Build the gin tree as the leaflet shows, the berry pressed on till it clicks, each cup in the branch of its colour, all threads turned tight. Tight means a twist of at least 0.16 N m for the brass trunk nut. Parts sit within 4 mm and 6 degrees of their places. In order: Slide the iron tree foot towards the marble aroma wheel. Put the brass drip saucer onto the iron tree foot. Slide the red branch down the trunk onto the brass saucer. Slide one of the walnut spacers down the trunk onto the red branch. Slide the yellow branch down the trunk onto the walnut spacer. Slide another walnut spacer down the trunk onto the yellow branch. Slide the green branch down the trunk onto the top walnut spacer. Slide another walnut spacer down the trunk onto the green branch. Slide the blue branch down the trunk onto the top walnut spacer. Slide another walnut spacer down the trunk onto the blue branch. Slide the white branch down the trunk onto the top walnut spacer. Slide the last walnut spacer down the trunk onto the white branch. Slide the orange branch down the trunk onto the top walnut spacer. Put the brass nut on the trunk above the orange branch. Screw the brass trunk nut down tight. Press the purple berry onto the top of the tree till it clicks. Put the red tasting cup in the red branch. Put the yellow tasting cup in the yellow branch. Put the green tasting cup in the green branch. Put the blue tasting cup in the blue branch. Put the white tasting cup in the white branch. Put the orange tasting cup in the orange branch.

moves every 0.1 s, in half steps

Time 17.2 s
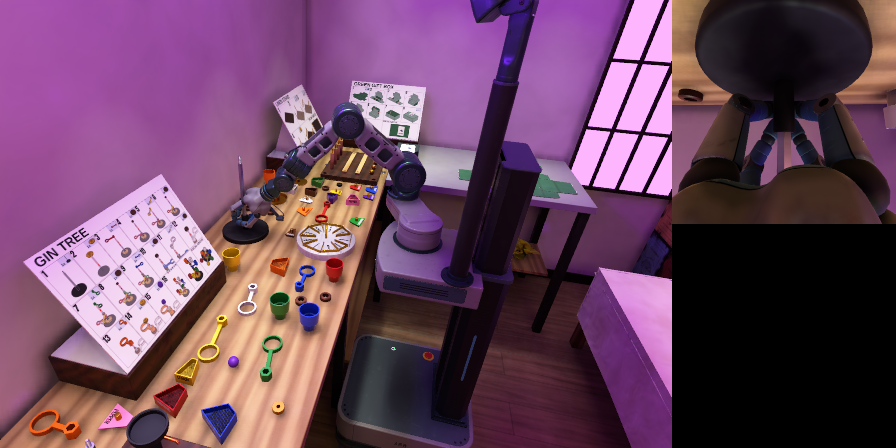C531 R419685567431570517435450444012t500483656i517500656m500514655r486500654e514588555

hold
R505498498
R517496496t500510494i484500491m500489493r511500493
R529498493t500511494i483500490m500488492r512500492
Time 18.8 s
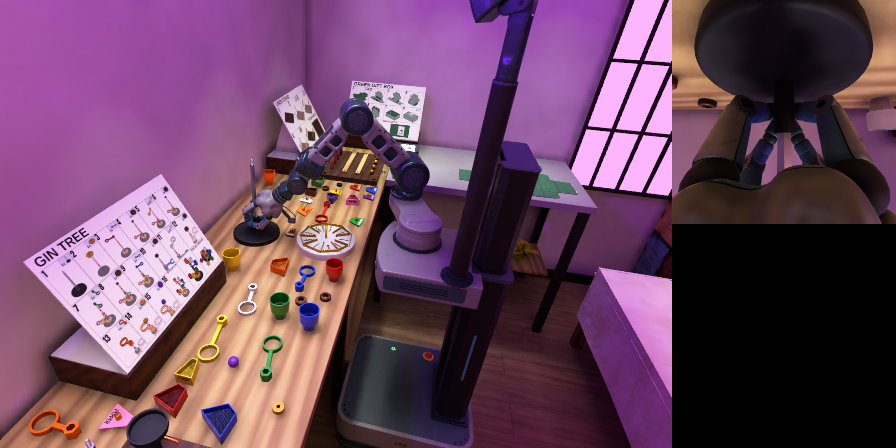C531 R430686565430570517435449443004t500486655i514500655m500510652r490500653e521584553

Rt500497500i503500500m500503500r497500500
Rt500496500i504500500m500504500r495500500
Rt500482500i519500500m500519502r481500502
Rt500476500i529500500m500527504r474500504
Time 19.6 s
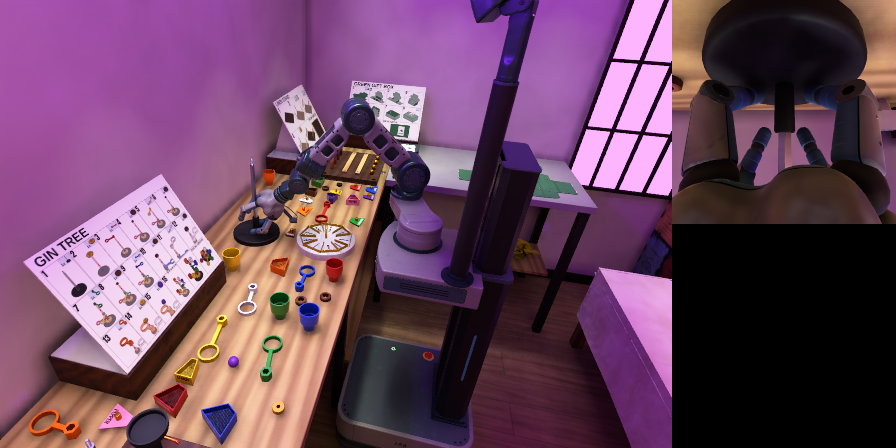C531 R432685564431570517435450444067t500455657i546500657m500541657r459500657e521583553

R512490496i495500501m500502500r498500500
R528482494
R548470489
R565462490
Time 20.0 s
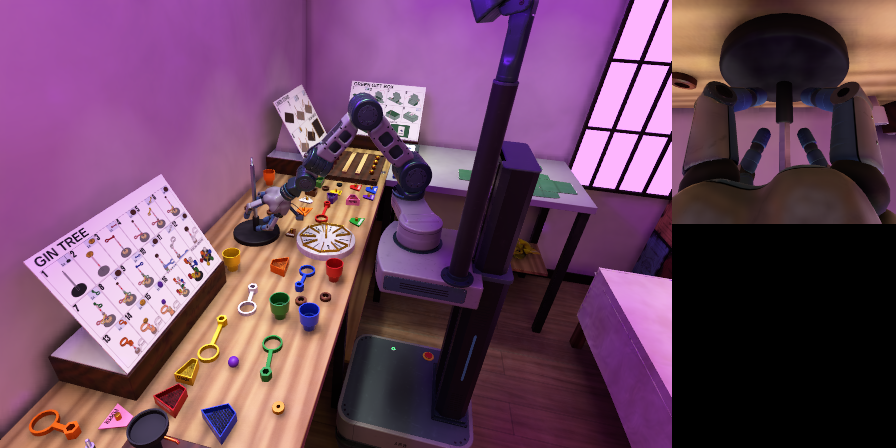C531 R439681563431570517435449444066t500457657i542500657m500542657r458500657e527579553

R587456495
R602454505
R602454525
R586460549
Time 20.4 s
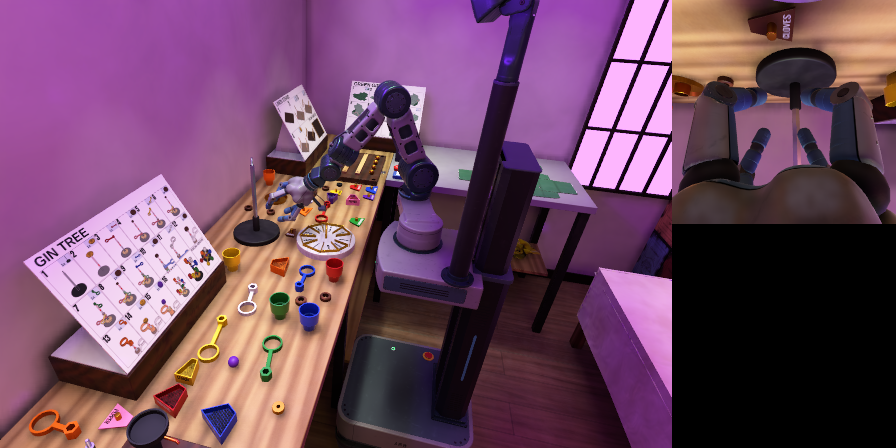C531 R459671565431570517435449443066t500457657i542500657m500542657r458500657e546570554

R531476576
R475492598
R439504605e467526549
R433508604
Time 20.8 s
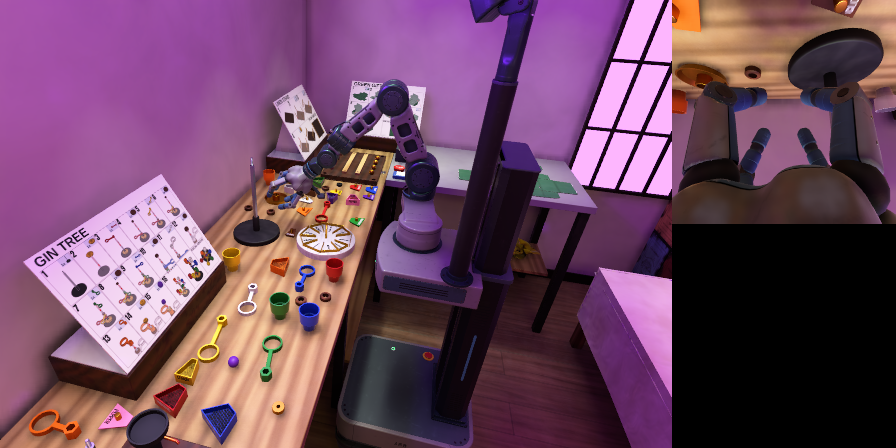C531 R454670585431571517434450444066t500457657i542500657m500542657r458500657e549570562

R444508609
R453510613
R470512620
R484510621
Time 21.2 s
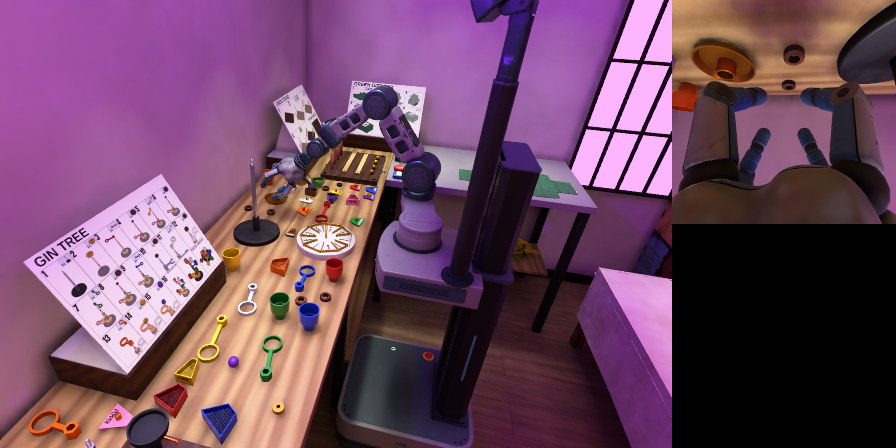C531 R446672609431571517434450444066t500457657i542500657m500542657r458500657e541578575

R496510620
R505510608
R509508582
R506504552
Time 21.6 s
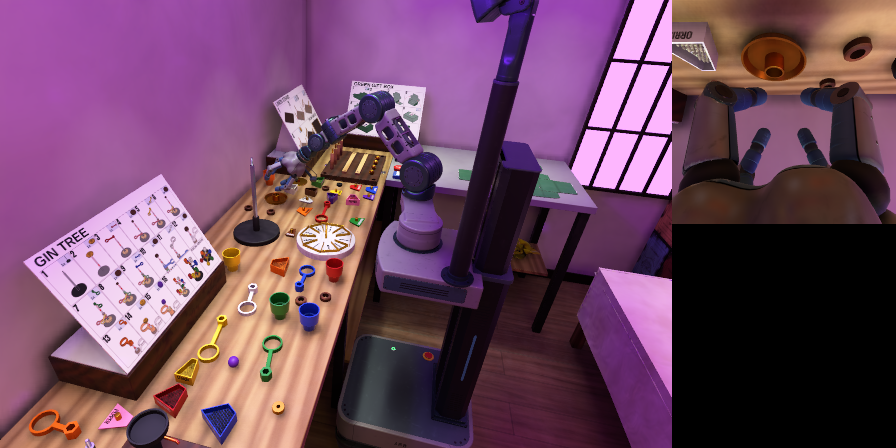C531 R446674629431571517435450444066t500457657i542500657m500542657r458500657e539584587

R503500525
R501500507
hold
hold
hold
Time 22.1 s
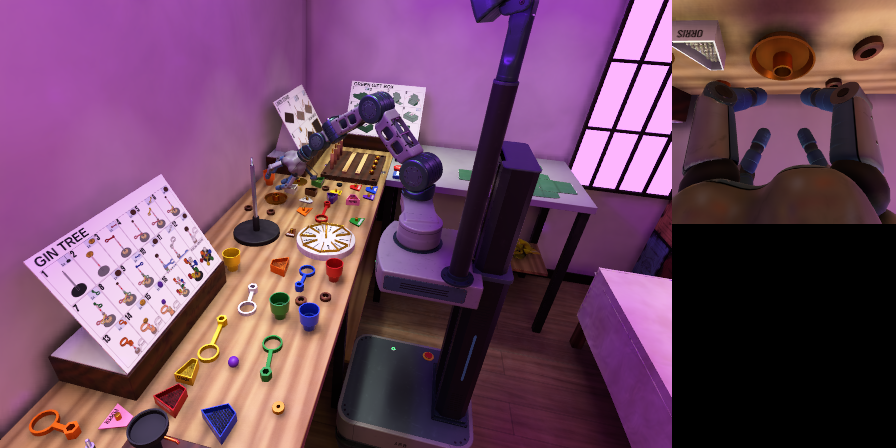C531 R447674631431571517435450444066t500457657i542500657m500542657r458500657e540585589

R496510500
R492522503
R484540507e482530512
R480552507e474540515
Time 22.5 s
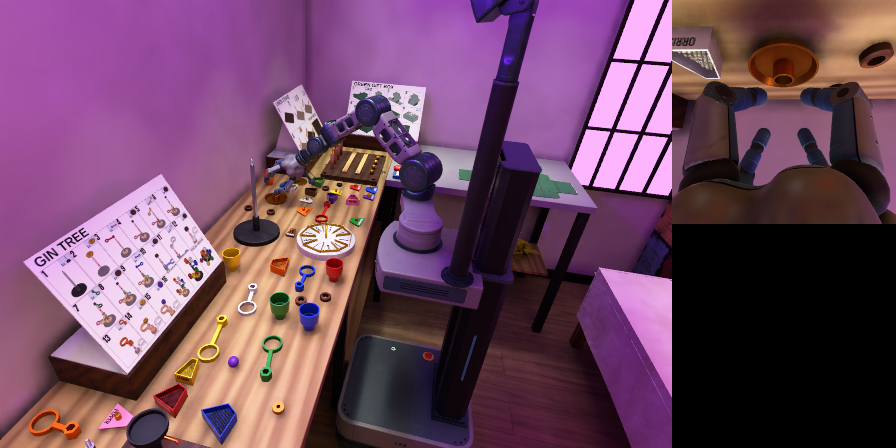C531 R445678632431571517435450444066t500457657i542500657m500542657r458500657e537589590

R482552506
R486544503
R494532500
R498520499
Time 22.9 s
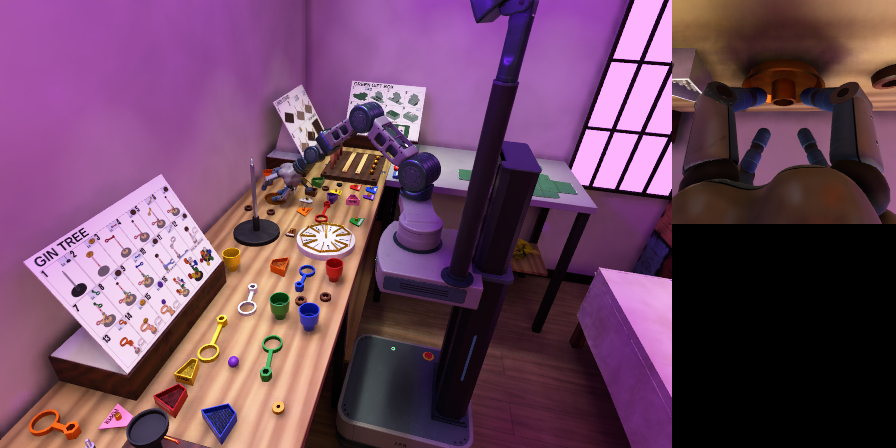C531 R442688633431571517435450444066t500457657i542500657m500542657r458500657e532595593

hold
hold
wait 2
Rt500511500i488500500m500489500r511500500
hold
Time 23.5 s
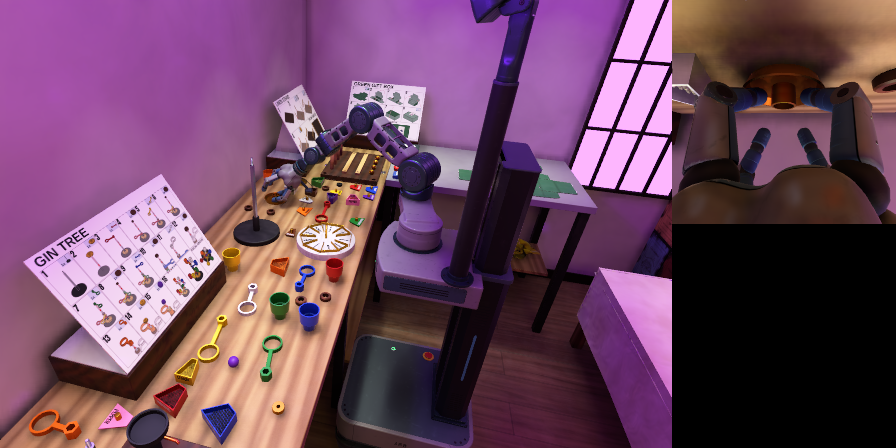C531 R442689633431571517435450444063t500459657i540500658m500541657r459500657e532596593

Rt500512500i488500500m500489500r511500500
Rt500502499i496500498m500496499r504500499
Rt500510496i484500493m500485494r515500494
Rt500518491i471500484m500474486r526500486
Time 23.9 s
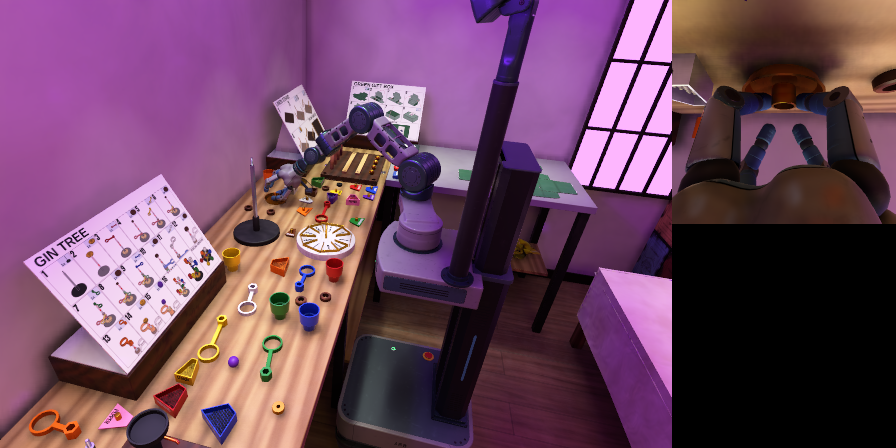C531 R442689633431571517435450444043t500468657i532500657m500529656r471500656e532596593

Rt500522489i466500481m500470483r530500483
Ri468500483m500480488r520500488
R500492500t500522490i467500482m500489495r511500495
R500480500m500491496r509500496
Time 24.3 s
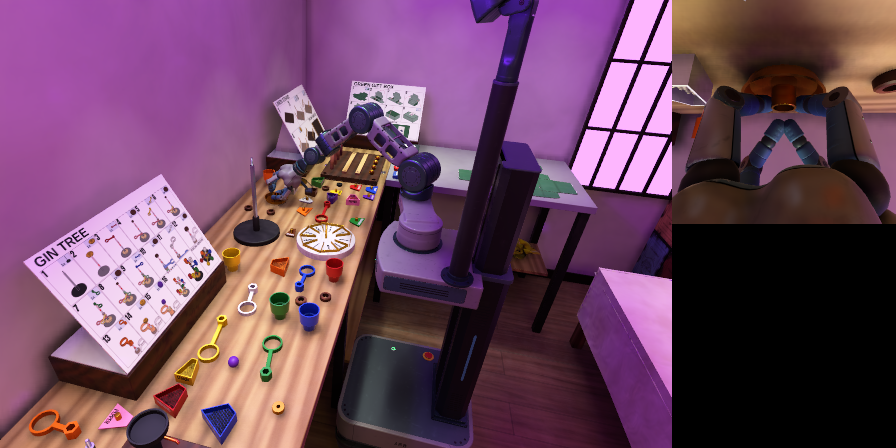C531 R442689633431570517435450444020t500470655i529500655m500510647r491500647e532596593

R502458496
R506432490
R516410476
R529402456
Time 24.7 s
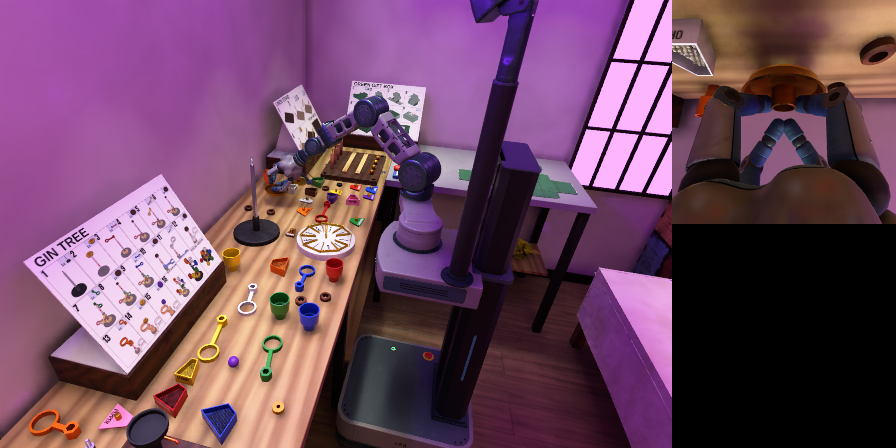C531 R443676631431570517435450444020t500471655i529500655m500510648r490500648e537587589

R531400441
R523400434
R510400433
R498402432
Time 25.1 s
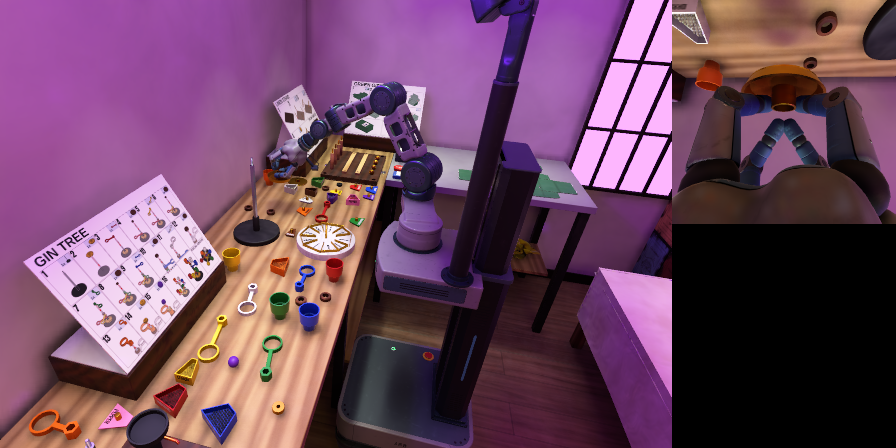C531 R448658619431570517435449444020t500471655i529500655m500510648r490500648e548574577

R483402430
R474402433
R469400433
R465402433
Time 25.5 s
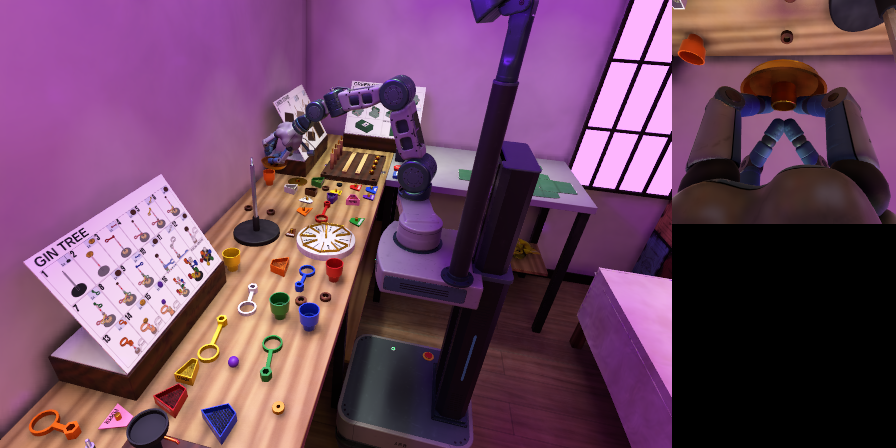C531 R444634604431570517435449443010t500481651i515500650m500510648r490500648e553567567

R464406431t500513495i480500489m500488493r512500493
R461412427t500485509i519500510m500518509r481500509
R464420425e487498479
R478452448i518500509m500516508r483500508
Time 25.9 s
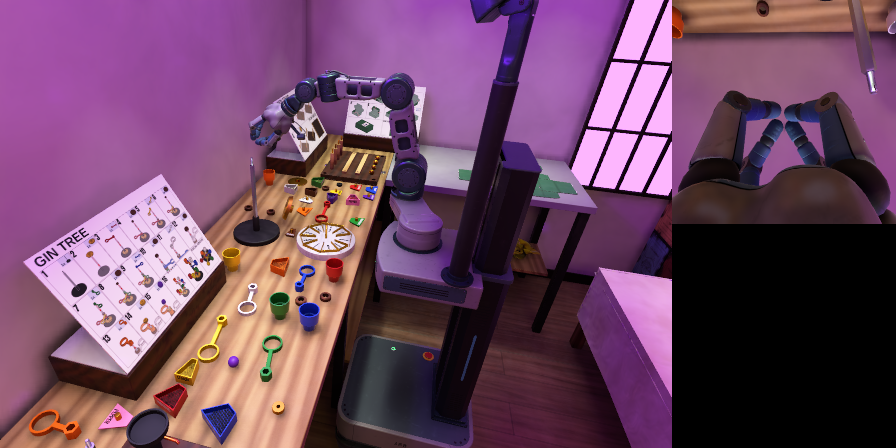C531 R436615588431570517435450444024t500477655i519500653m500520654r480500654e551566562

hold
R498500499
hold
hold
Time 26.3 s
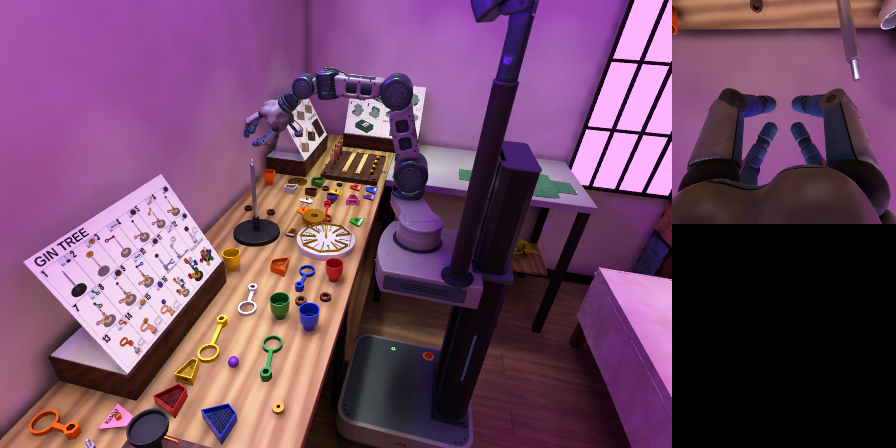C531 R435613586431571517435450444036t500472657i528500657m500527657r473500657e551566561

hold
hold
hold
hold
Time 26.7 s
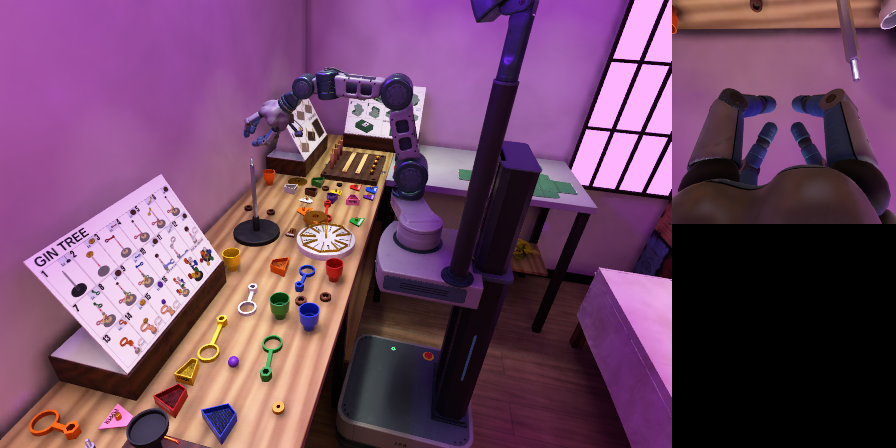C531 R435613586431571517435450444036t500472657i528500657m500528657r473500657e551566561

hold
R510514502500502496500t500489500i511500500m500511500r488500500
R522534505497502492500t500477500i523500500m500523500r476500500
R537560509493504486500t500467500i533500500m500533500r466500500
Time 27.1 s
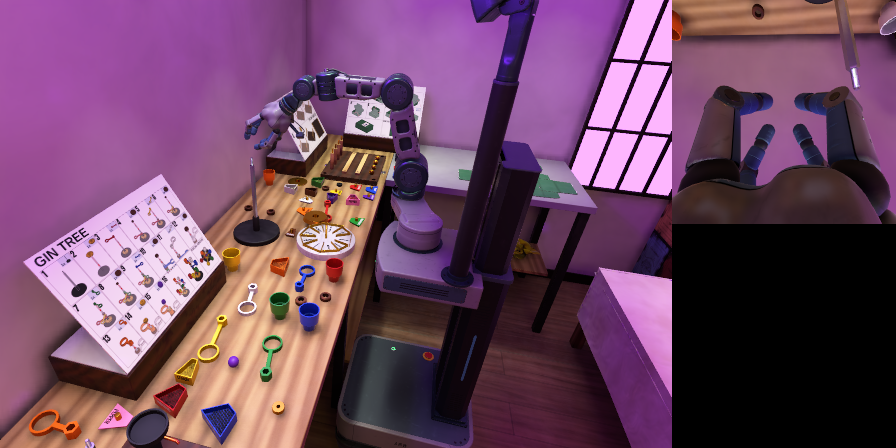C531 R437617586433573517433451445055t500462657i536500658m500536658r463500657e551566561

R552582515491506481500t500463500i538500500m500538500r462500500
R560598516492508477500t500465500i540500499m500540499r462500500
R565604516491508475500t500474500i532500499m500532499r469500500
R565606516491508475500t500484500
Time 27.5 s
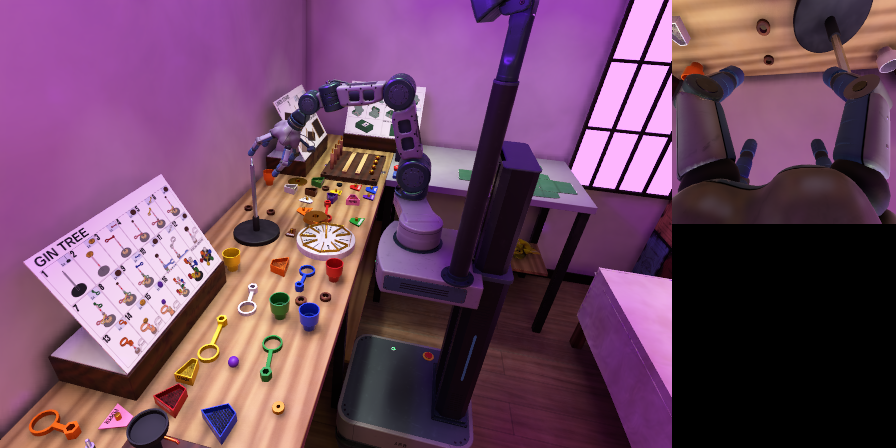C531 R450637589446583515423459451143t500419658i581500658m500581658r420500658e553566563

R564606518491510475500t500492499r491500499
R565604516491510475500
R565604516494508474500
R563602515493508475500t500499500
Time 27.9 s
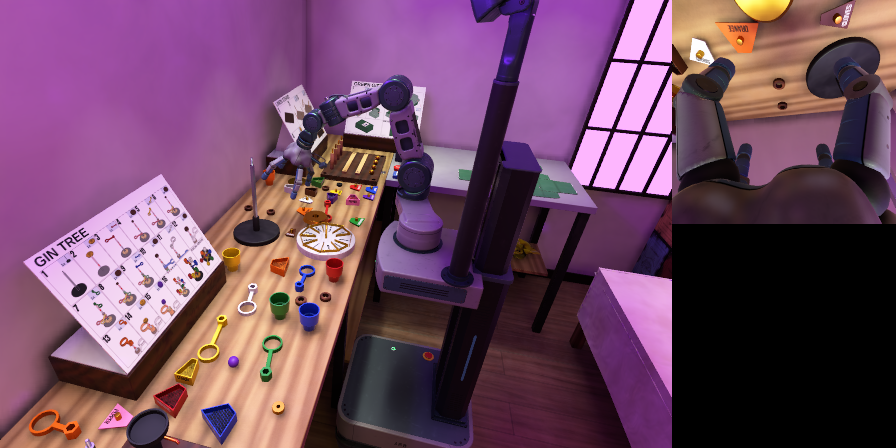C531 R464659593463592513414471459160t500411657i590500657m500590657r411500657e550568565

R557594515494508478500e477522519
R543570511496506483500
R529544508496504488500
R514522504
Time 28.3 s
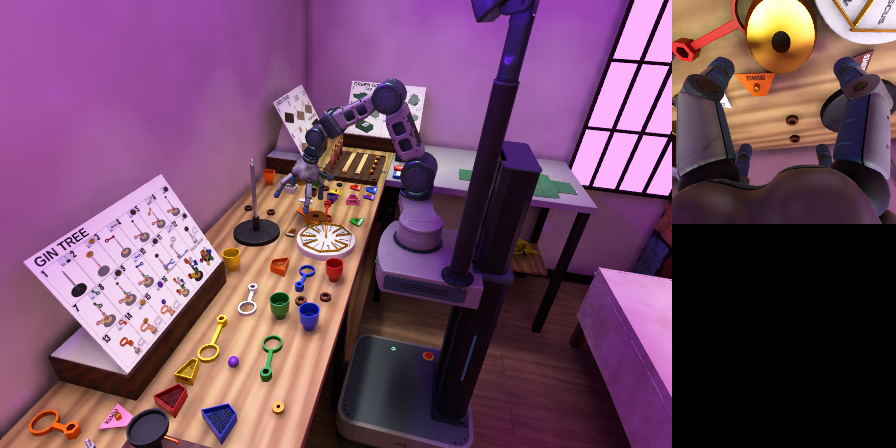C531 R474675595475596511409481464160t500410657i590500657m500590657r411500657e546571568

hold
hold
hold
hold
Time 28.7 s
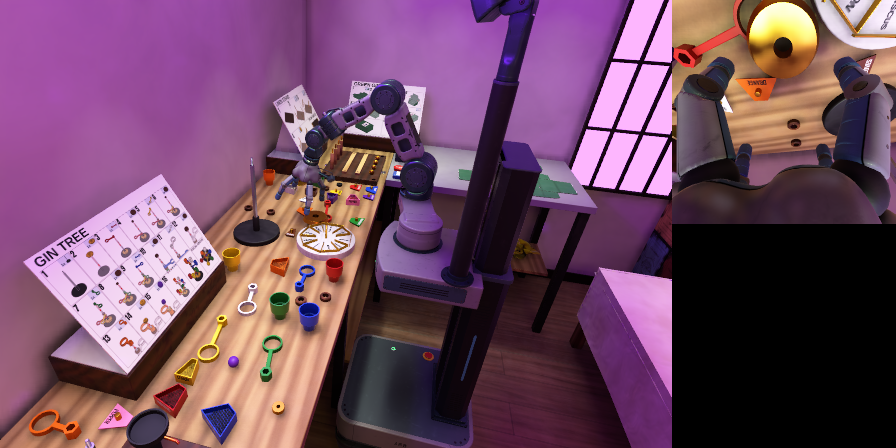C531 R474676595476597510409481464160t500410657i590500657m500590657r411500657e545572569

R500512500
R500526500
R500542500501502498500
R500550500
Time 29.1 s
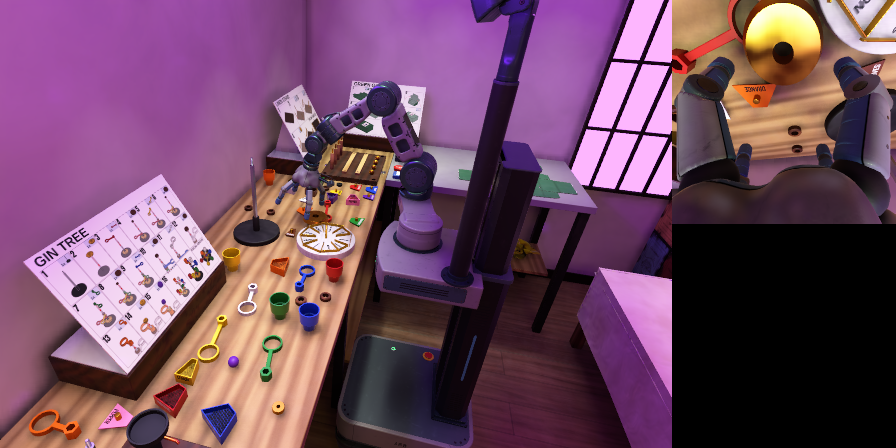C531 R474683595477597511408482465160t500410657i590500657m500590657r411500657e543573569

R500548500
R500540500
R500528500
R500520500
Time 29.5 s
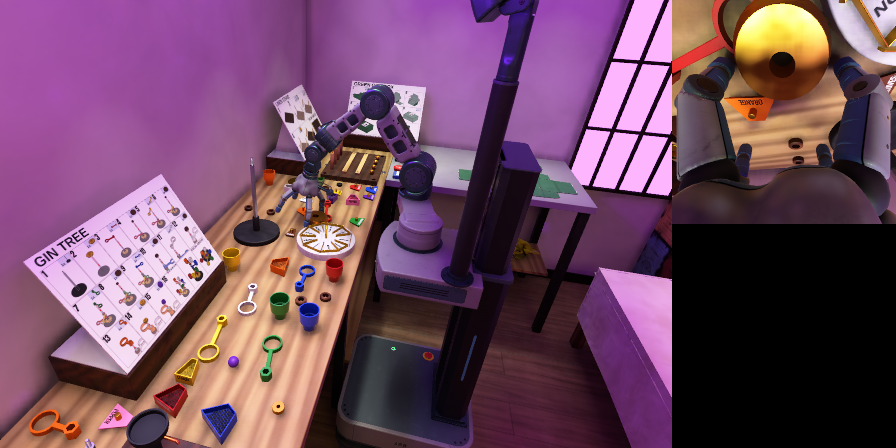C531 R474690595477597511408482465160t500410657i590500657m500590657r411500657e538576571

hold
hold
hold
hold
R500502500t500506500i494500500m500494500r506500500
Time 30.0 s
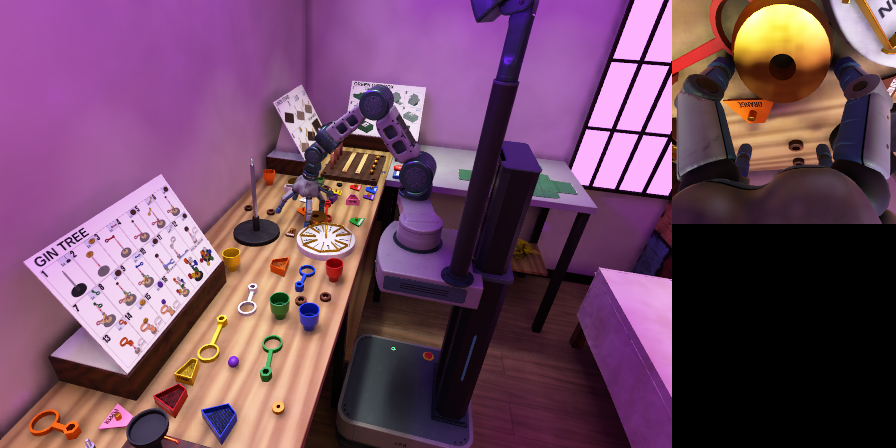C531 R474691596477597511408482465160t500410657i590500657m500590657r411500657e537577571

R500504500t500506501i496500501m500496501r504500501
Rt500512503i482500504m500482504r518500504
Rt500505500i495500500m500495500r504500500
Ri498500499m500498499
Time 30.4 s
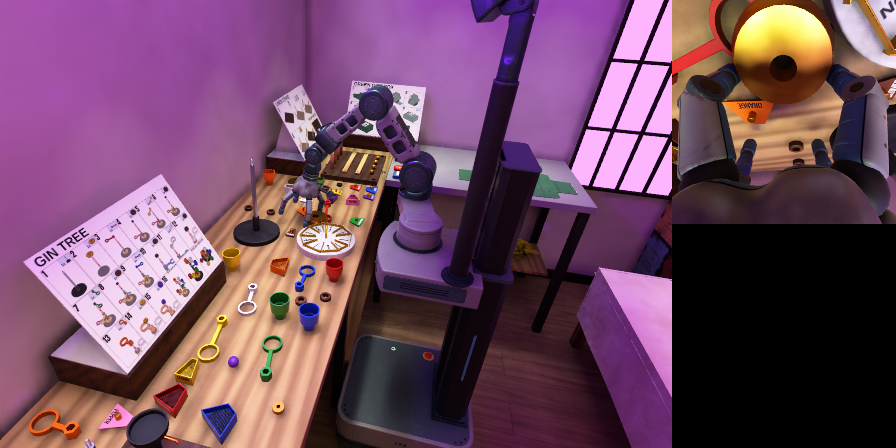C531 R474692596477597511408482465139t500420659i580500659m500578659r422500659e537577571

R500498500i507500498m500502498r498500498
R500490500t500502500m500499499r501500499
R501480498t500510501i483500502m500485502r515500502
R501466498t500522502i464500502m500468502r532500502
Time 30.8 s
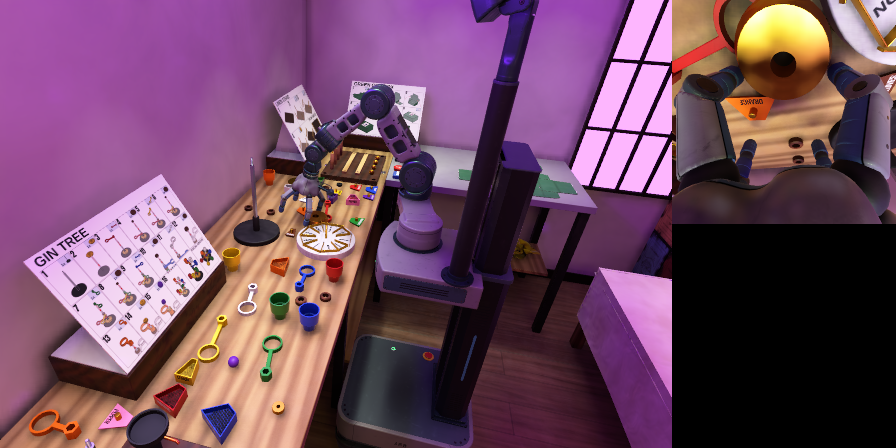C531 R474689595477597511408482465129t500425658i577500659m500573659r427500659e538576571

R500456500t500528500i453500498m500458498r542500498
R499450502t500492499i509500498m500511498r489500498
R500448500
R501444498503500503500i529500498r470500498
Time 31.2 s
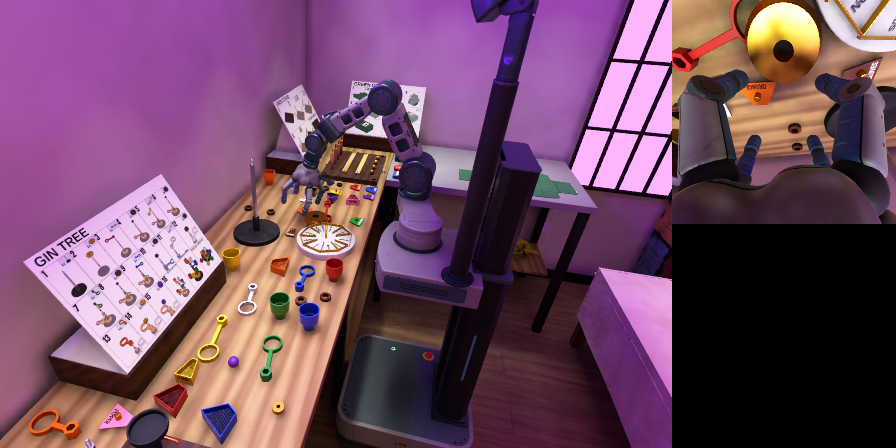C531 R474678595477597511408482465127t500425659i571500659m500571659r429500659e543572569

R500436500503498508500
R492434508505498515500
R479440519507496520500
R460460533509492521500
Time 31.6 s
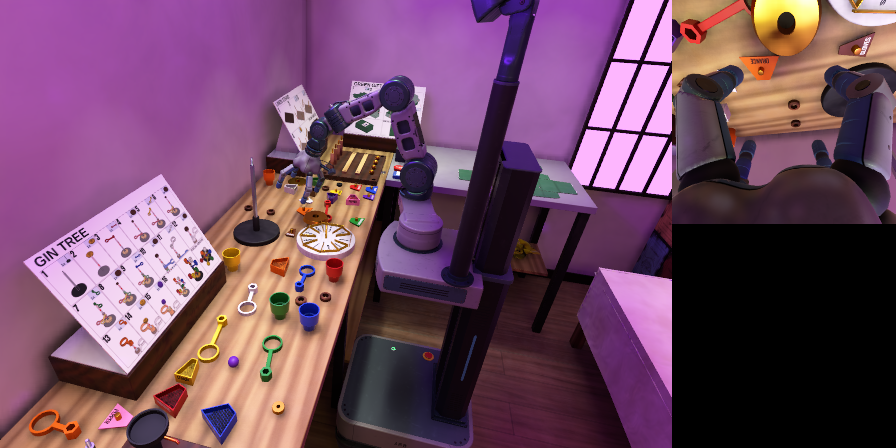C531 R471665598465593515412473461137t500422658i578500657m500578658r422500657e552568567

R445478544508490523500
R439492548508490523500
R440496551508490523500
R438496550508490523500e479526530
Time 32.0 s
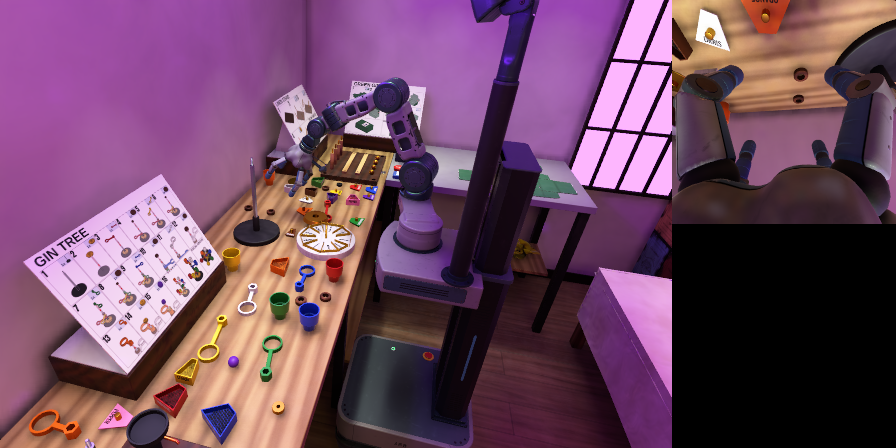C531 R460663607452586517419464454138t500422658i578500657m500578658r422500657e548571571

R438498550508490523500
R440504551508490523500
R441510549508492523500
R444518546506494518500
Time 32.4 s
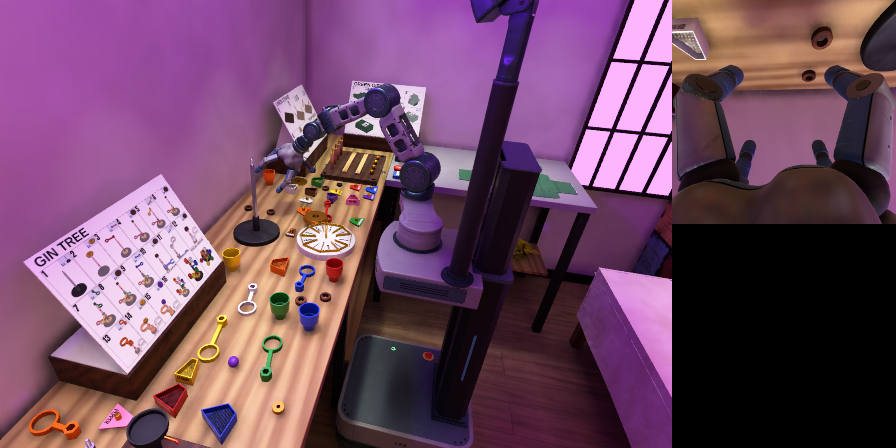C531 R445664619437576517430454446138t500422658i578500657m500578658r422500657e542577578

R453522541505494515500
R465520531504496512500
R479514519
R490506509
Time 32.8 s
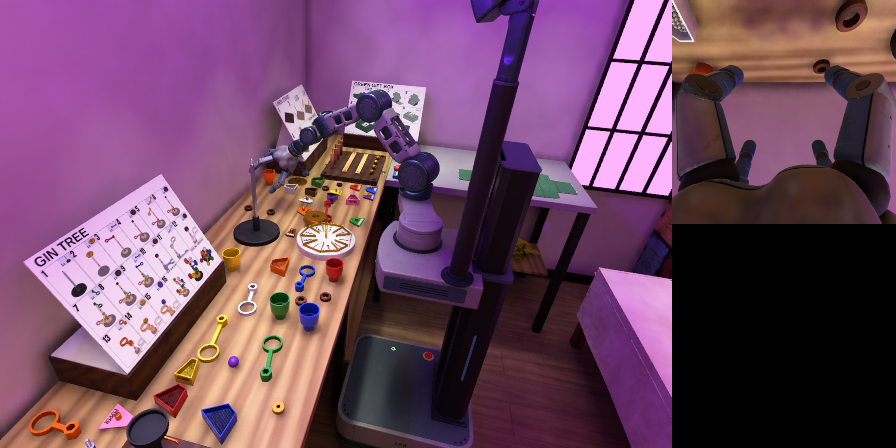C531 R439667625432571517434450444138t500422658i578500657m500578658r422500657e537583584

hold
hold
R501502498
hold
R505502493499500497500t500489500i511500500m500511500r489500500
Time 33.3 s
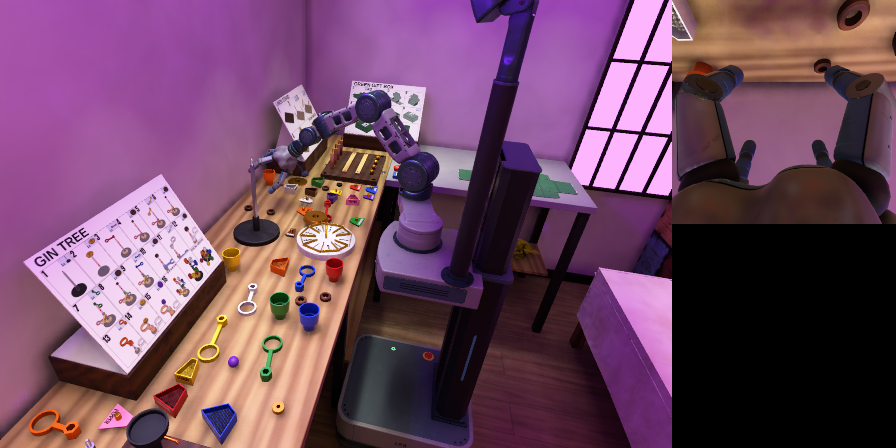C531 R438667625432571517434450444138t500422658i578500657m500578658r422500657e536583584

R517502485498502495500
R536504470495504487500
R556506454490508476500i504500500
R570508440488510471500
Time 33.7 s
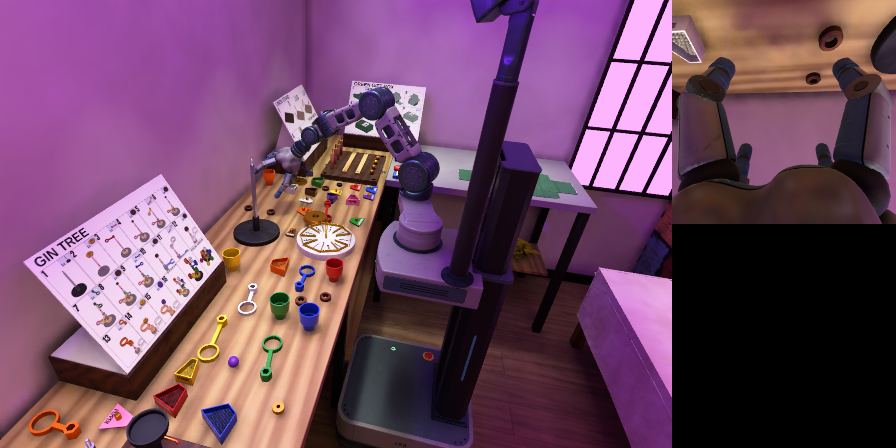C531 R444668621437576516430453447159t500411658i589500657m500589658r411500657e539579580

R576512432488512467500
R580512431489512465500
R580512431489512465500
R577520434490512466500
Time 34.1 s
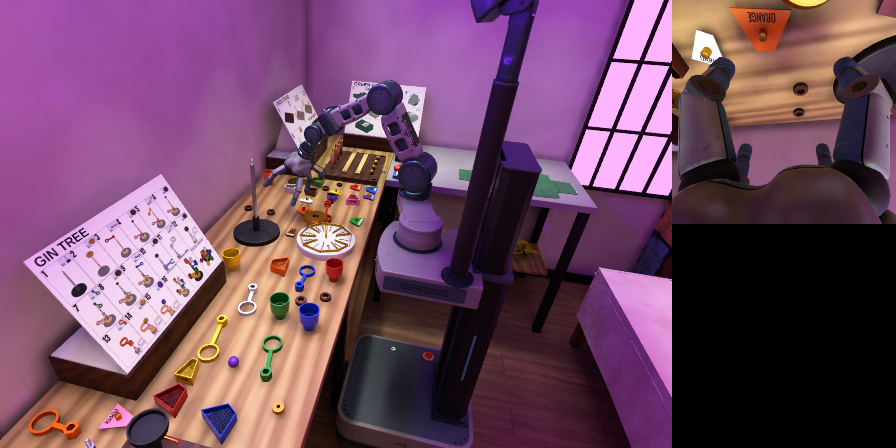C531 R461671607457589514416467456160t500411658i590500657m500589658r411500657e544572572

R568534440491512468500e503496477
R549542455493508475500
R526540478
R509530493
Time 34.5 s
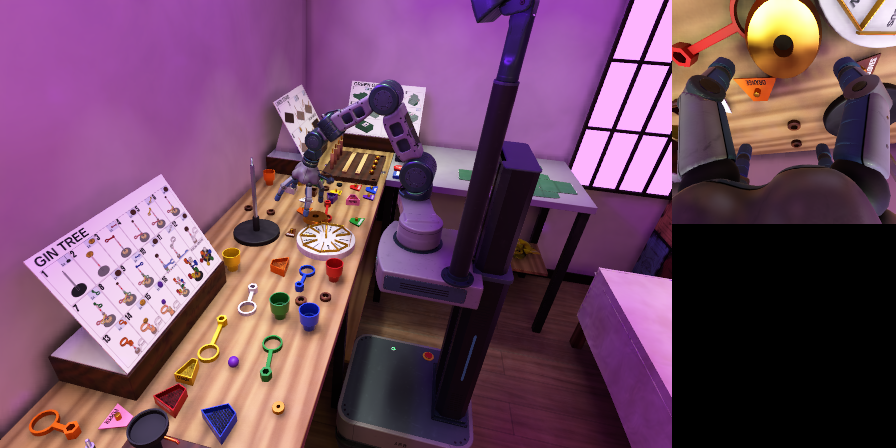C531 R474678596476596511409481464160t500411658i590500657m500589658r411500657e544572569

hold
R500502500501500498500
hold
R500500500
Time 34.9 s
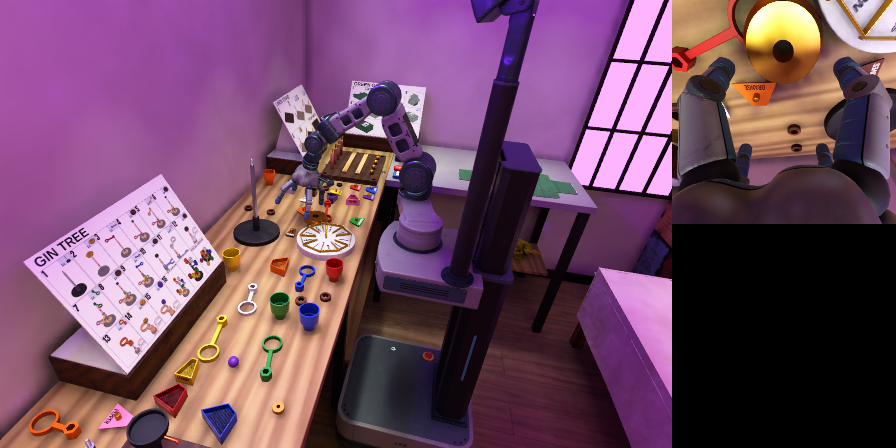C531 R474680595477597511408482464160t500411658i590500657m500589658r411500657e542573569

R502502501
R500514500
R499528502
R500542500
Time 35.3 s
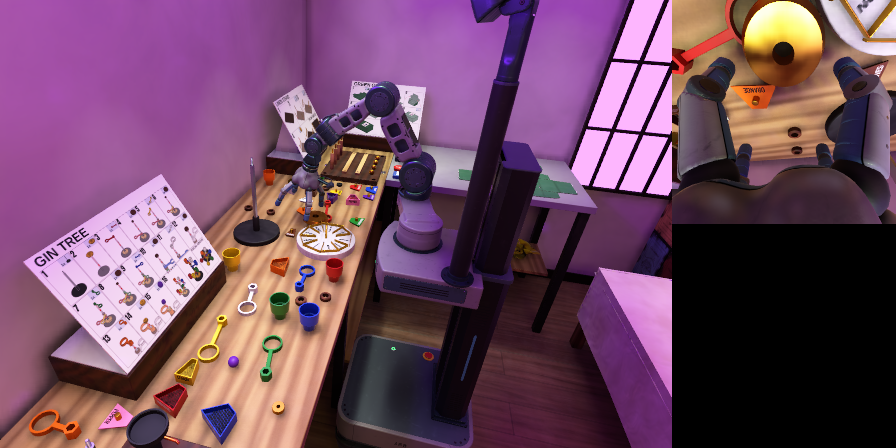C531 R474683596477597511408482464160t500411658i590500657m500589658r411500657e541574570

R500546500
R500538500
R500524500
hold
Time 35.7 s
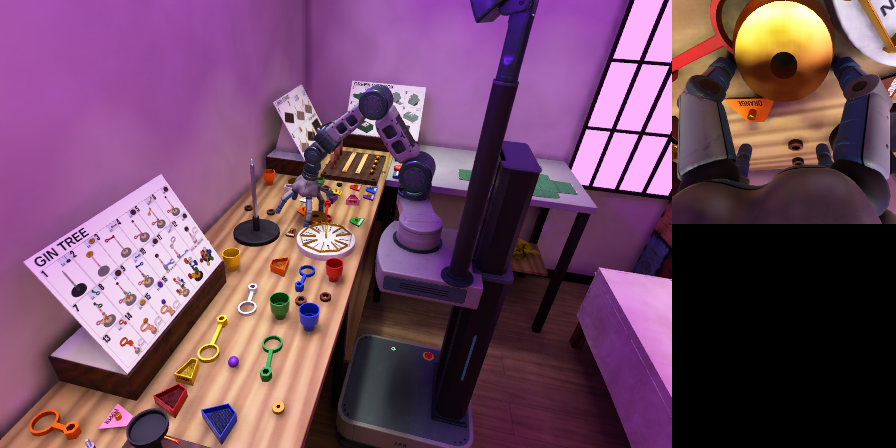C531 R474691596477597511408482464160t500411658i590500657m500589658r411500657e537577571

R500502500
hold
R500500500
hold
Rt500511500i488500500m500489500r512500500
hold
